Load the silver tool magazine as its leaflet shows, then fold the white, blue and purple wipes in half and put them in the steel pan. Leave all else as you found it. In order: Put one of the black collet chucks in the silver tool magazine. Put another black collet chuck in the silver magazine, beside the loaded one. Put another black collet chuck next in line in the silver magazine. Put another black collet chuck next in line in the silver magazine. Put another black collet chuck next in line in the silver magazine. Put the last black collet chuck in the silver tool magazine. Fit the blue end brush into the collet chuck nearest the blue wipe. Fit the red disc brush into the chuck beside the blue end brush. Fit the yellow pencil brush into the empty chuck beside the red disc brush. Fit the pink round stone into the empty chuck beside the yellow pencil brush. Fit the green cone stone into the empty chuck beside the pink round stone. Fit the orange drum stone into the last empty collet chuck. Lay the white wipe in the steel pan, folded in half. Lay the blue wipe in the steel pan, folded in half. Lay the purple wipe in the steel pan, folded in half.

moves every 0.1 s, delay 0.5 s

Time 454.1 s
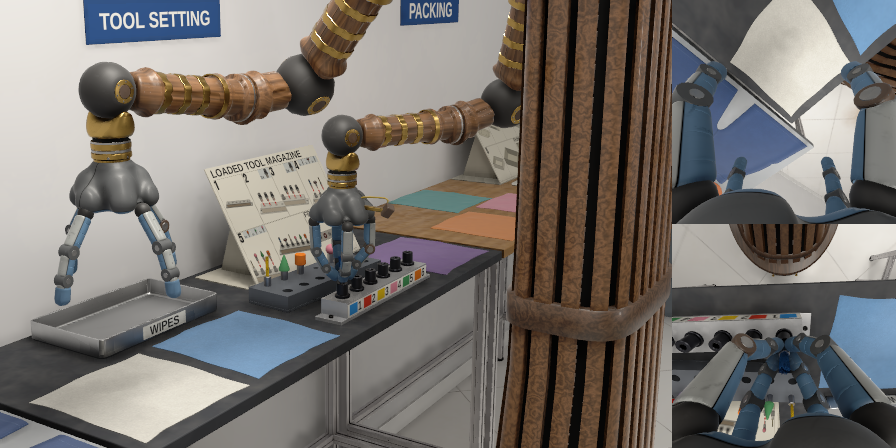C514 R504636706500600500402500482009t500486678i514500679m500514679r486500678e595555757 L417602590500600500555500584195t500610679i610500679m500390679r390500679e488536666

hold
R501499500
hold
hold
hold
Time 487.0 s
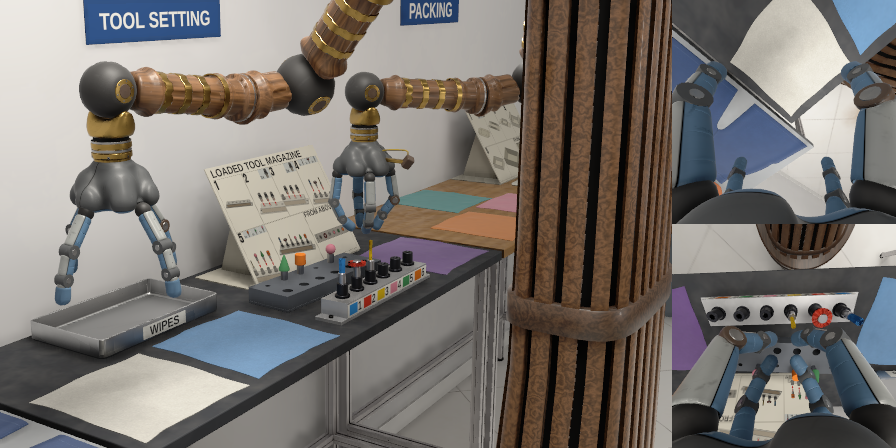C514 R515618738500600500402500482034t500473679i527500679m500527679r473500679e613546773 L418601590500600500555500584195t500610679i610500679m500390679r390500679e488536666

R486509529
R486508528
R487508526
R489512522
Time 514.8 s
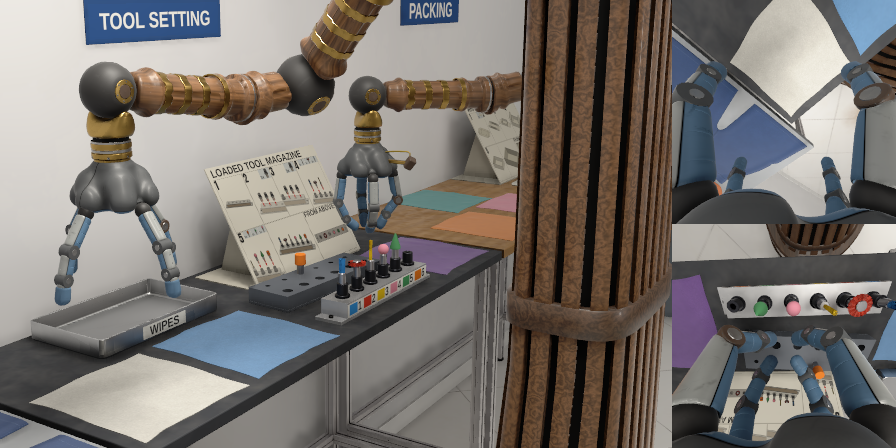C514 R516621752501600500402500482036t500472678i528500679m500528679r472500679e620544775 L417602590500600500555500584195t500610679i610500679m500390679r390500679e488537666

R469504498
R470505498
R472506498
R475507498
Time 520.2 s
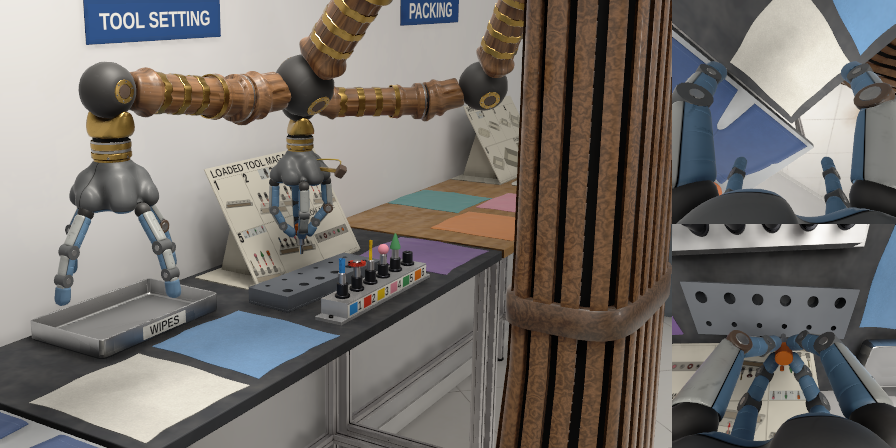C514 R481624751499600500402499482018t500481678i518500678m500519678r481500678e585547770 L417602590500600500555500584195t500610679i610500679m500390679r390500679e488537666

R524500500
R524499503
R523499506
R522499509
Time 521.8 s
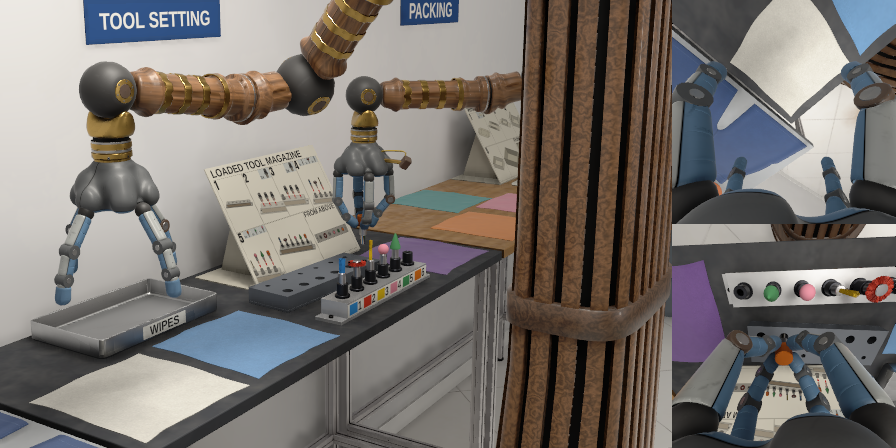C514 R518622761499600500402500482018t500481678i518500678m500519678r481500678e623543776 L418602590500600500555500584195t500610679i610500679m500390679r390500679e488537666

R518499500
R518499499
R517499499
R515500497
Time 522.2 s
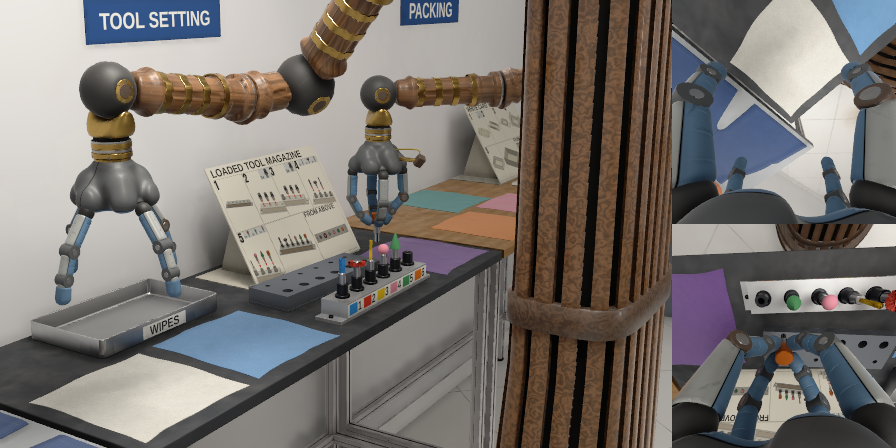C514 R525622765500600500402500482018t500481678i518500678m500519678r481500678e629540777 L418601590500600500555500584195t500610679i610500679m500390679r390500679e488537666

R514500497
R513501498
R512502499
R509504498
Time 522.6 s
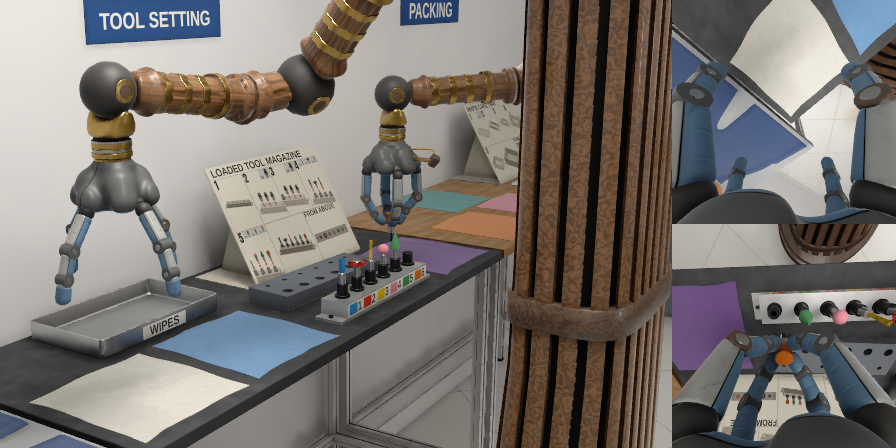C514 R534622766499600500402500482018t500481678i518500678m500519678r481500678e638537778 L418601590500600500555500584195t500610679i610500679m500390679r390500679e488536666

R506505498
R503505499
R502504499
R501502499
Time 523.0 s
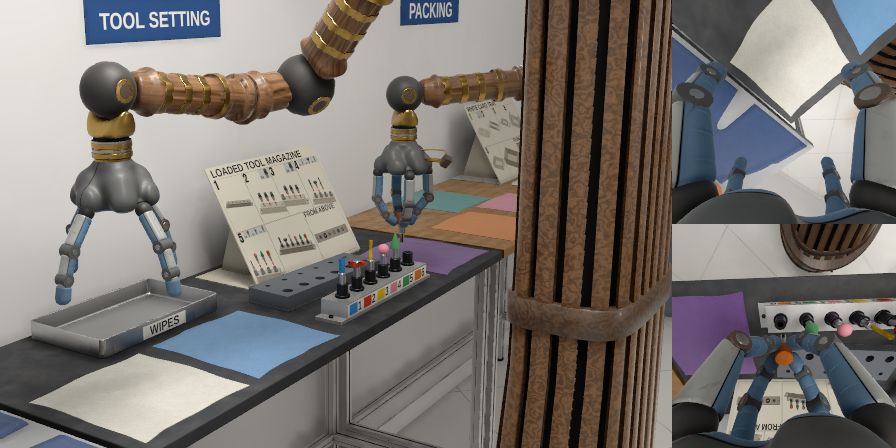C514 R539622765499600500402500482018t500481678i518500678m500519678r481500678e642535778 L418601590500600500555500584195t500610679i610500679m500390679r390500679e488536666

hold
hold
hold
hold
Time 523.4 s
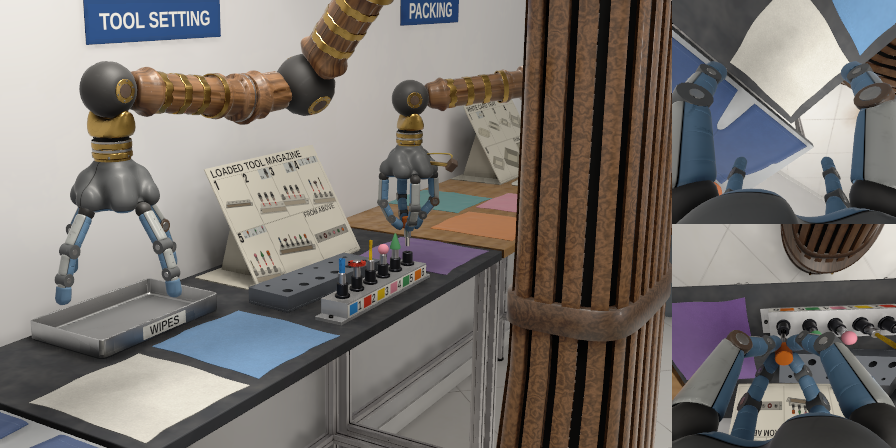C514 R542625765500600500402500482018t500481678i518500678m500519678r481500678e644534777 L418601590500600500555500584195t500610679i610500679m500390679r390500679e488536666

hold
R500499498
Re498503497
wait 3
R500501498
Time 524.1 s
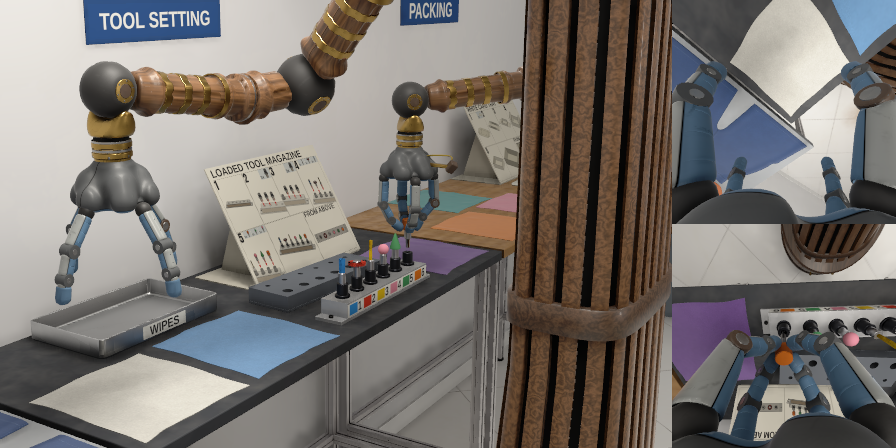C514 R542625765500600500402500482018t500481678i518500678m500519678r481500678e644534777 L418601590500600500555500584195t500610679i610500679m500390679r390500679e488536666

R500504499
R501504499
R501504499i470499481r529499481
R500504499
R500504499
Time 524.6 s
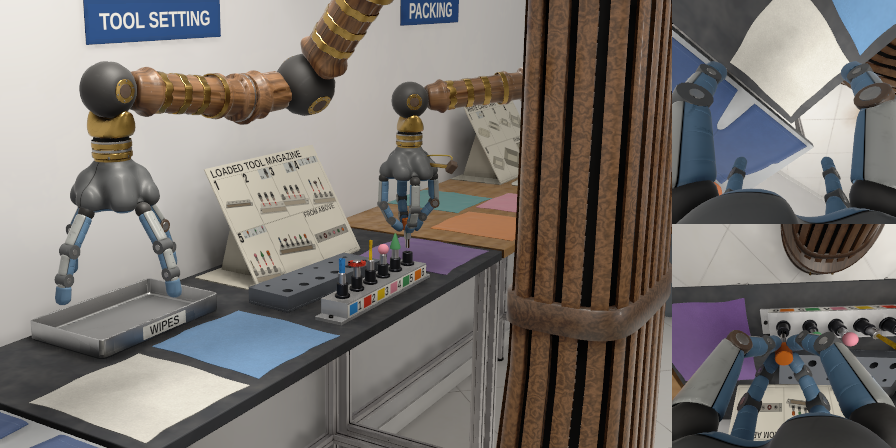C514 R542625765500600500402500482018t500481678i518500678m500519678r481500678e644535776 L418601590500600500555500584195t500610679i610500679m500390679r390500679e488536666

R501504499
R501504499
R501504499
R501504499
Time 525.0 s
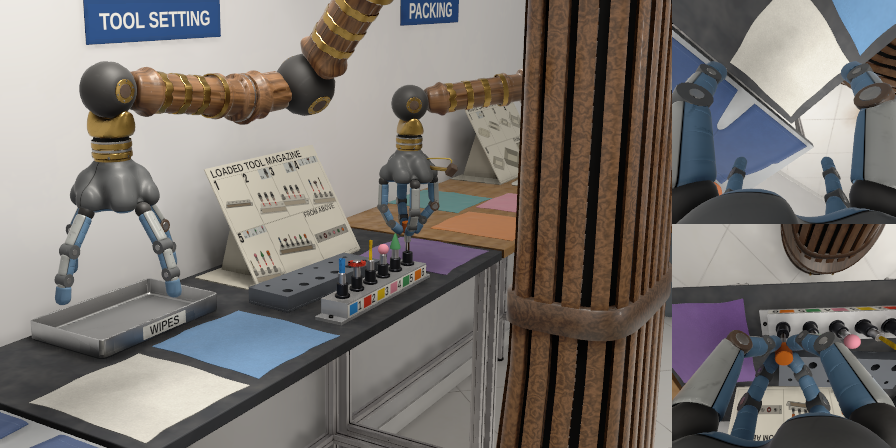C514 R542627765500600500402500482018t500481678i518500678m500519678r481500678e643536776 L418601590500600500555500584195t500610679i610500679m500390679r390500679e488536666

R500504499
R500504499
R501504499
R501503499
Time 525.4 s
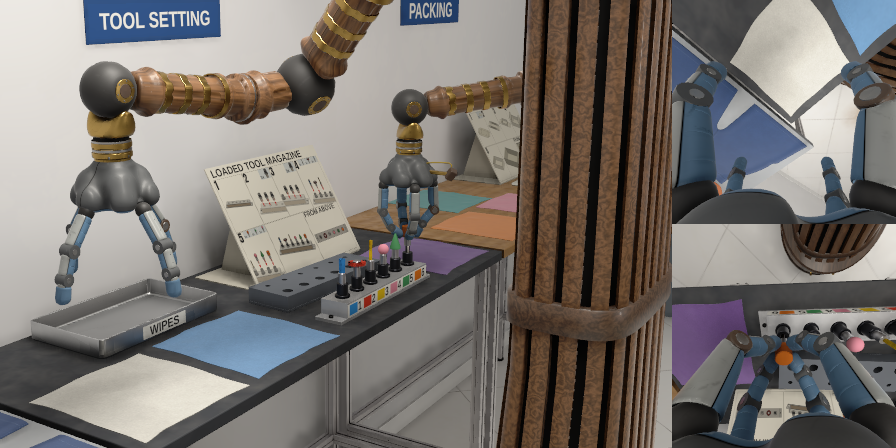C514 R542630765500600500402500482018t500481678i518500678m500519678r481500678e643536776 L418601590500600500555500584195t500610679i610500679m500390679r390500679e488536666

R501503499
R501504499
hold
hold
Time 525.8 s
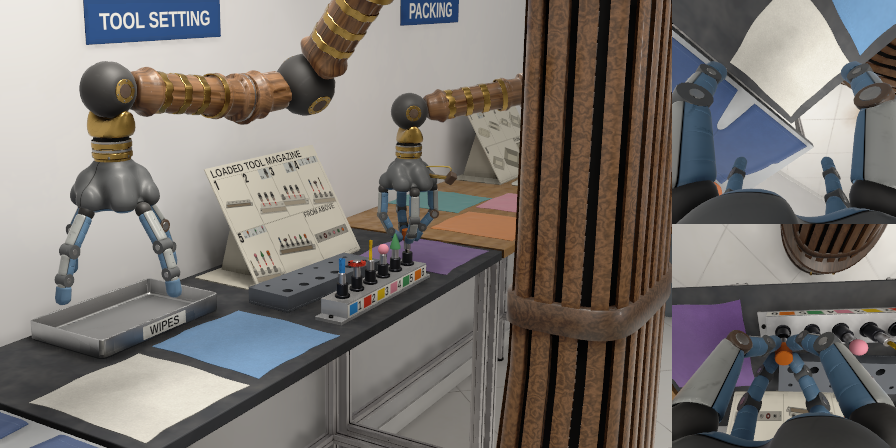C514 R542632765500600500402500482018t500481678i518500678m500519678r481500678e643536775 L418601590500600500555500584195t500610679i610500679m500390679r390500679e488536666

R500499499
hold
hold
hold
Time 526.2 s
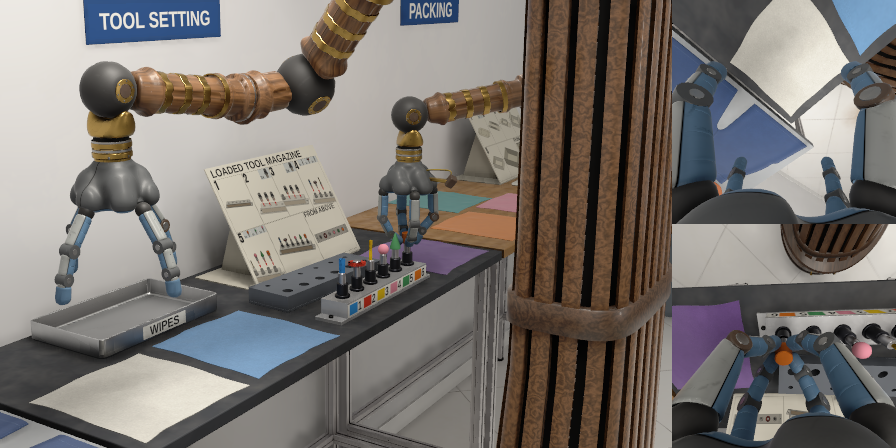C514 R542633765500600500402500482018t500481678i518500678m499519678r481500678e642537775 L418601590500600500555500584195t500610679i610500679m500390679r390500679e488536666

R501500499t499519489i473499482m501473483r527499483
Rt500509495i487499493m500487493r513500493
Rt500499500i500500501m500500501r500500501
Rt500499500i501500500m500501500r499500500
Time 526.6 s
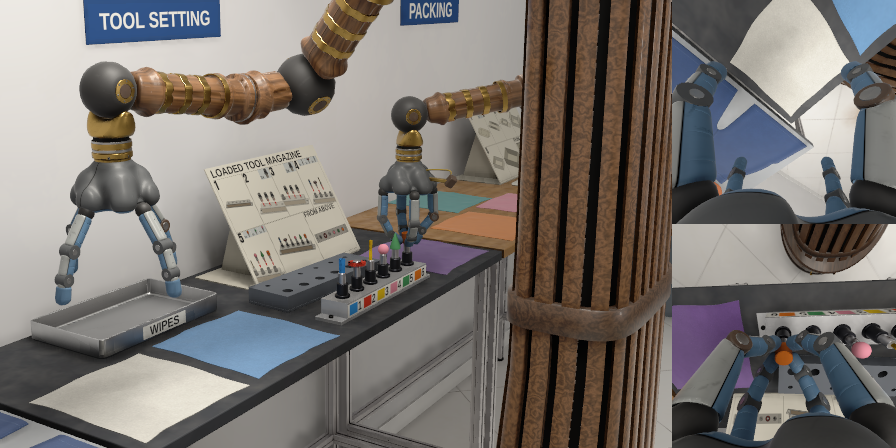C514 R542633765500600500402500482018t500481678i518500678m499519678r481500678e642537775 L418602590500600500555500584195t500610679i610500679m500390679r390500679e488536666

Rt500499500i501500500m500502500r499500500
Rt500499499i502500499m500502499r498500499
Rt500497499i503500499m500504499r497500499
Rt500491500i510500500m500508500r491500500
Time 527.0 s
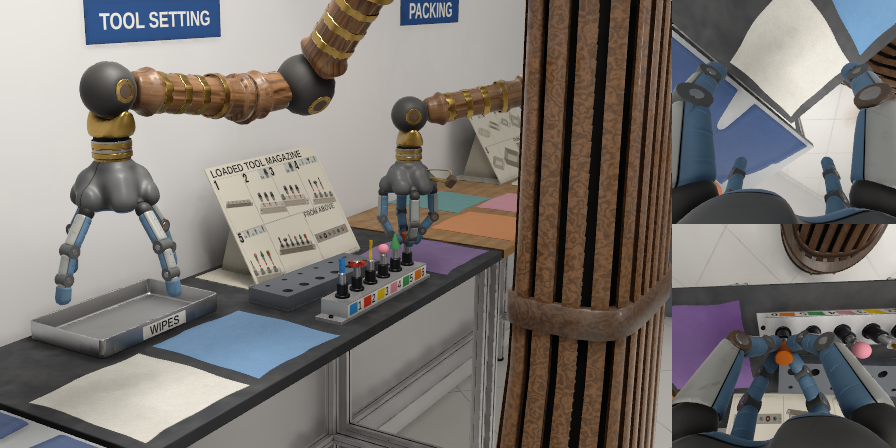C514 R542633765500600500402500482021t500479679i520500679m500520679r479500679e642537775 L418601590500600500555500584195t500610679i610500679m500390679r390500679e488536666

Rt500492501i509500501r493500501
Rt500495501i506500501
hold
hold
R501495499
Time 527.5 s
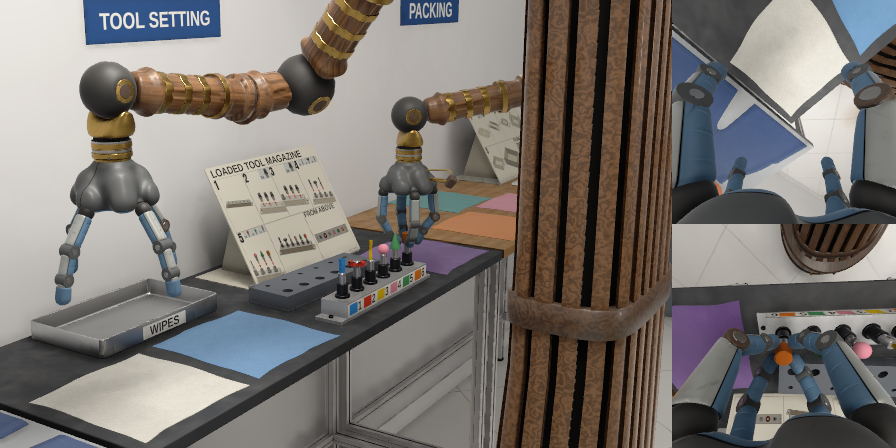C514 R542633765500600500402500482025t500477678i522500678m500522678r477500678e642537775 L418601590500600500555500584195t500610679i610500679m500390679r390500679e488536666

R501490499
R501484499
R500478499
R500475499
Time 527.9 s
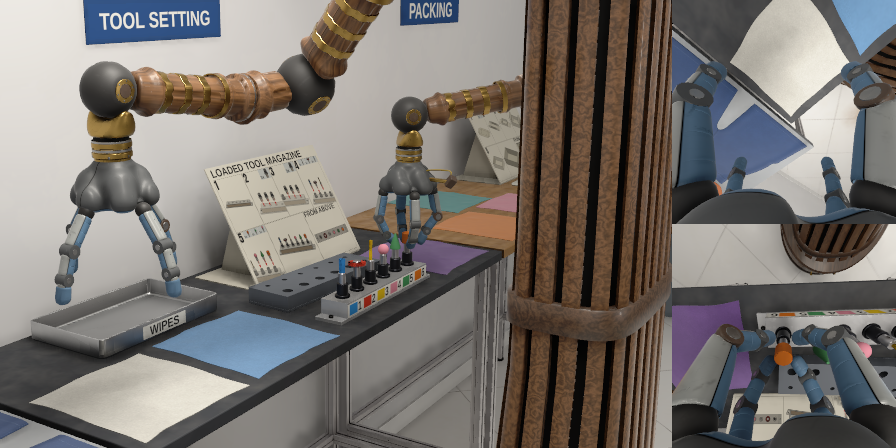C514 R542633765500600500402500482039t500470679i529500679m500529678r471500679e642537775 L418601590500600500555500584195t500610679i610500679m500390679r390500679e488536666

R500474499
R500474499
R500476499e499498503
R501481499e499499501
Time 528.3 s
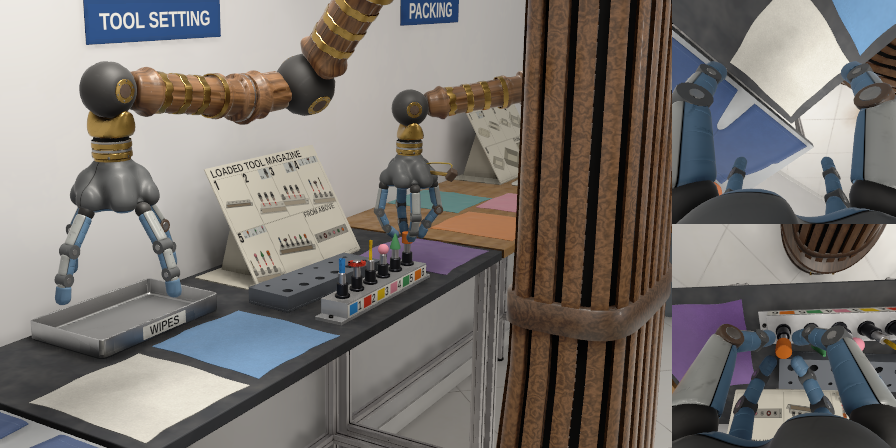C514 R542627765500600500402500482040t500470679i529500679m500529678r471500679e643535777 L418601590500600500555500584195t500610679i610500679m500390679r390500679e488536666

R501487498e498499502
R500493498e497500502
Re497501501
hold
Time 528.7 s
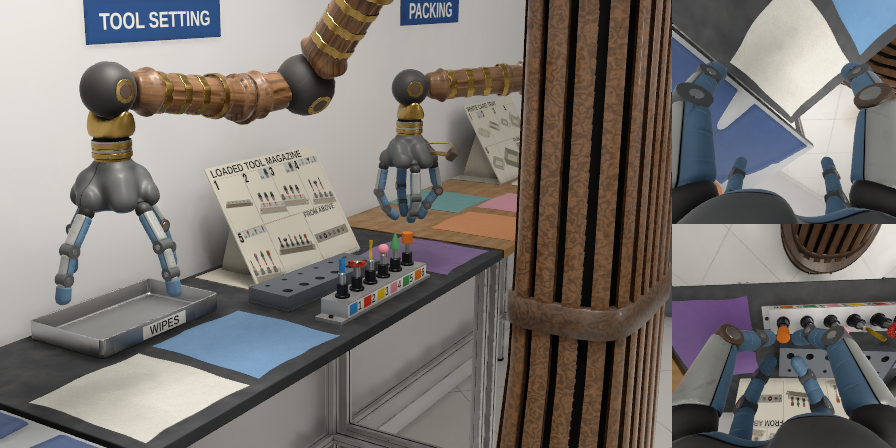C514 R542616765499600500402500482040t500470679i529500679m500529678r471500679e645533779 L418601590500600500555500584195t500610679i610500679m500390679r390500679e488536666

hold
Rt500509500i505500500m500494500r495500500
Rt500513497m500488494
Rt500522488m500488494
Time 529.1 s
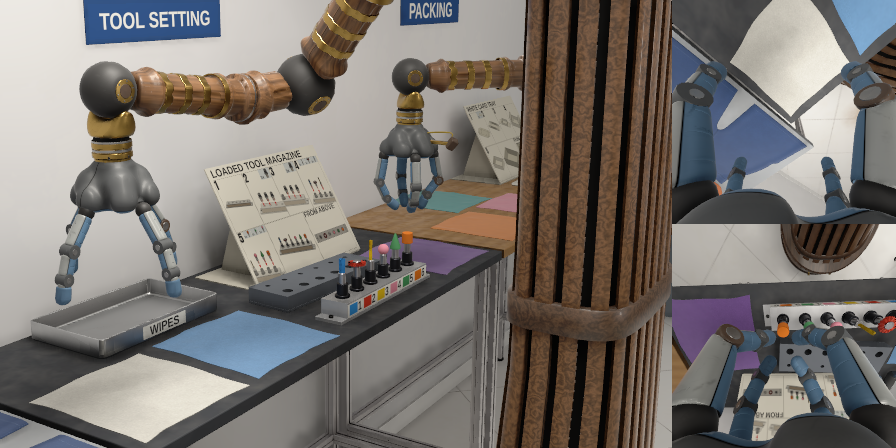C514 R542612764500600500402500482040t500470679i529500679m500529678r471500679e645532779 L418601590500600500555500584195t500610679i610500679m500390679r390500679e488536666

Rt500523485m500488494
Rt500521485m500489493
Rt500516488m500489493
Rt500514489m500489493
Rt500514489m500489493
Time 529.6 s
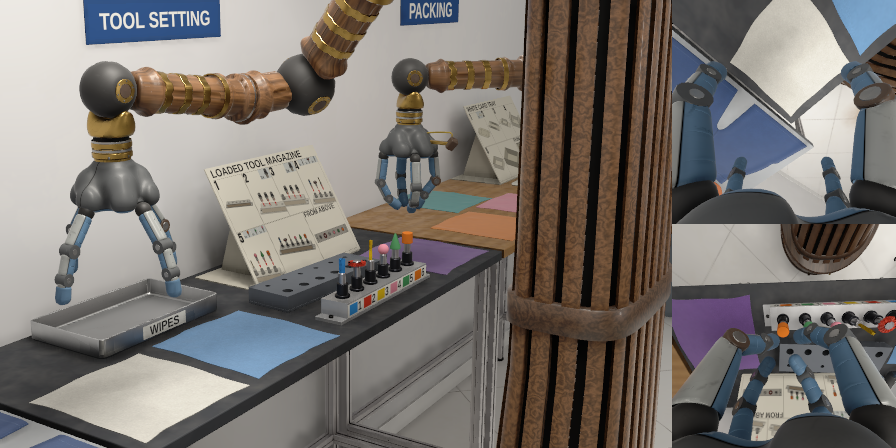C514 R542612764500600500402500482016t500484675i534500679m500519674r466500679e645532779 L418601590500600500555500584195t500610679i610500679m500390679r390500679e488536666

Rt500515484
Rt500516483m500489493
Rt500516484
Rt500516484m500489493
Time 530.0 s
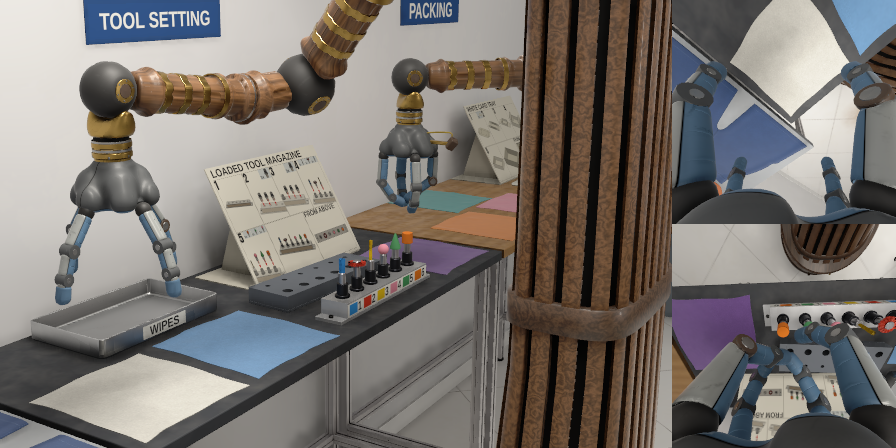C514 R542612764500600500402500482000t500501663i534500679m500514671r466500679e645532779 L418601590500600500555500584195t500610679i610500679m500390679r390500679e488536666

Rt500515484m500504504
Rt500515483m500508503
Rt500513483m500508502
Rt500512484
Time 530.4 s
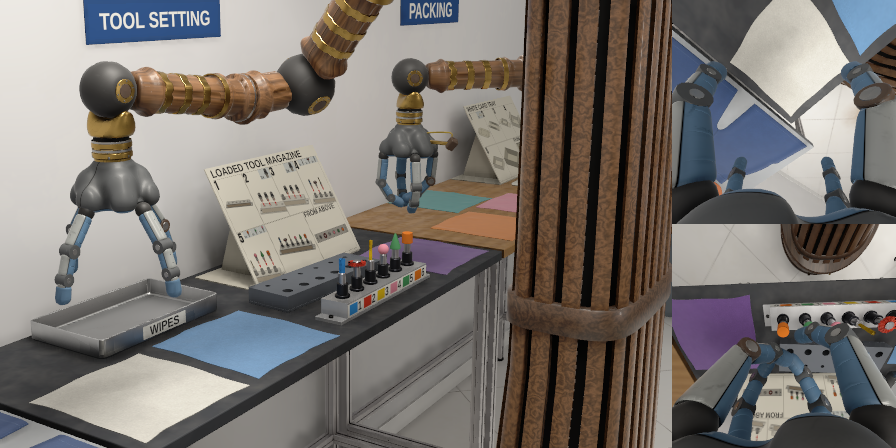C514 R542612764500600500402500482000t500505662i534500679m500518672r466500679e645532779 L418601590500600500555500584195t500610679i610500679m500390679r390500679e488536666

Rt500511485m500507501
Rt500507489m500508502
Rt500503493m500509502
Rt500501496m500509502
